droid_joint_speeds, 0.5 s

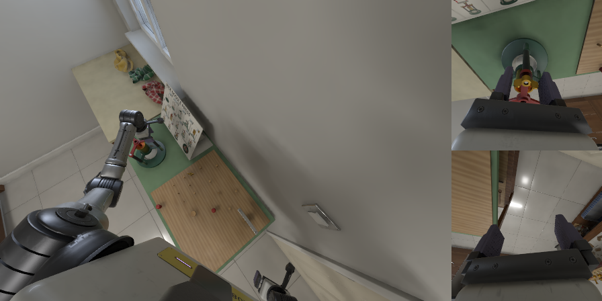R joints -58 15 -6 137 3 -78 15, 50 -250 203, 0 0 -100, 0 -100 0, 94. L joints -1 34 20 82 32 -94 -70, 363 583 209, -1 0 -100, -76 -65 0, 48. Torso joints 616. Base. Head 27 68. Camera 211 26 960, 33 17 -93, 46 -89 0

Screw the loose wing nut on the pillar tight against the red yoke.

[0.00, 0.00, 0.00, 0.00, 0.00, 0.00, 0.00, 0.00, 0.01, -0.02, -0.02, 0.08, -0.02, -0.06, 0.06, 0.45, 0.000, 0.000, 0.000, 0.000, 0.00, 0.00]
